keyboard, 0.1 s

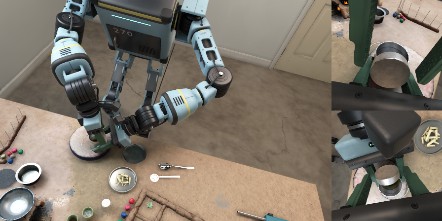R -107 715 522, 26 97 2, 24 -4 -97, 63. L -126 767 515, -82 51 -27, -31 0 95, 47. Camera 814, 12 73 68, 99 -17 0

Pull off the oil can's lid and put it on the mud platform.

R> f2 L> x10
